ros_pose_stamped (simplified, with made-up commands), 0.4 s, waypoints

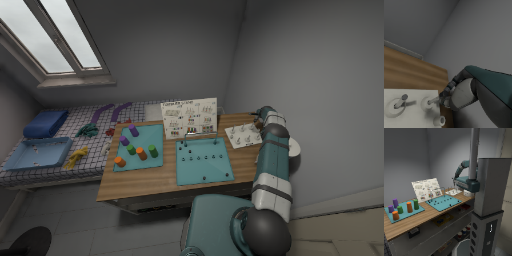R 816 -162 123, 0 0 -100, 97 -23 0, 4, tips 15 34 124, 16 61 126, 7 45 63. Base. Camera 13 188 959, 60 12 -79, 20 -98 0
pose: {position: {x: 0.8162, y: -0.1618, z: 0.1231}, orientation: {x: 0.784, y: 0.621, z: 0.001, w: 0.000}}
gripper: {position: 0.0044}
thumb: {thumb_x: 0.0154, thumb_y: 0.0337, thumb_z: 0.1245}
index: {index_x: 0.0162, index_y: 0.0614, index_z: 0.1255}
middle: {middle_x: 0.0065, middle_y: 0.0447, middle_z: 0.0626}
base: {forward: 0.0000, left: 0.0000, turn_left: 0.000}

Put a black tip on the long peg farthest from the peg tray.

pose: {position: {x: 0.8161, y: -0.1618, z: 0.1182}, orientation: {x: 0.784, y: 0.620, z: 0.001, w: 0.001}}
gripper: {position: 0.0000}
thumb: {thumb_x: 0.0162, thumb_y: 0.0439, thumb_z: 0.1217}
index: {index_x: 0.0176, index_y: 0.0512, index_z: 0.1225}
middle: {middle_x: 0.0065, middle_y: 0.0448, middle_z: 0.0625}
